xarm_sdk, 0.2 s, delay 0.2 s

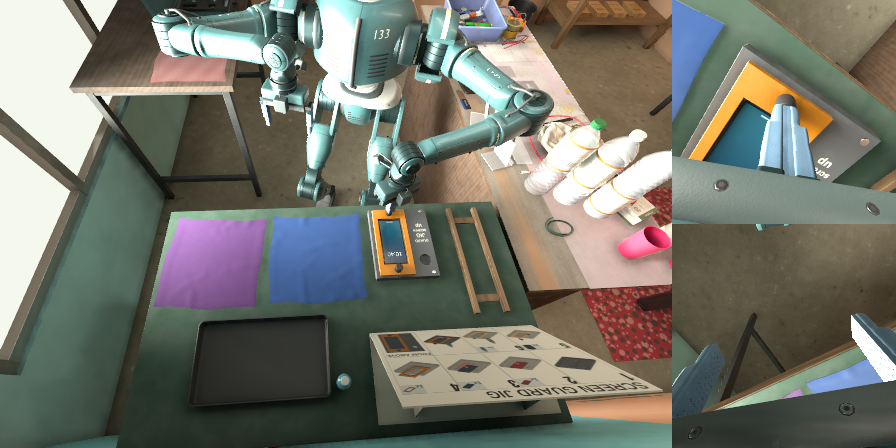R 321 -141 178, 0 0 -100, 0 100 0, 110. L 444 192 62, 2 1 -100, -64 77 0, 0. Base. Camera 943 126 798, -48 -9 -87, -24 97 4
right.set_servo_cartesian([320.6, -141.4, 178.5, 179.9, 0.2, 180.0])
right.set_gripper_position(850)
left.set_servo_cartesian([444.0, 192.1, 62.2, -179.8, 1.1, -140.4])
left.set_gripper_position(0)
base.move(0.0, 0.0, 0.0)

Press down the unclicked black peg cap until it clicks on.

right.set_servo_cartesian([322.9, -140.9, 178.5, 180.0, 0.0, 180.0])
left.set_servo_cartesian([445.1, 192.4, 60.2, -180.2, 0.6, -140.5])
base.move(0.1, 0.0, 0.0)
